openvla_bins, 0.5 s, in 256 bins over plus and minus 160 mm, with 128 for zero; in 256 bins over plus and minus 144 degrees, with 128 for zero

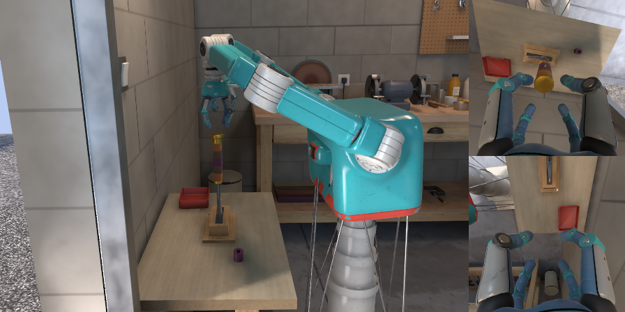R -39 -173 1458, 2 96 27, -69 -19 70, 60, tips 0 -37 123, 36 0 123, 0 36 123, -36 0 123. L -53 -101 1237, 2 96 27, 82 14 -56, 59, tips 0 36 123, 36 0 123, 0 -36 123, -36 0 123. Base. Camera 604, -2 -96 -27

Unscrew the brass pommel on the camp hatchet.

128 128 128 128 128 128 122 128 128 128 128 128 128 128 128 128 128 128 128 128 154 139 129 141 132 60 128 122 128 121 128 128 128 136 128 135 128 128 128 128 128
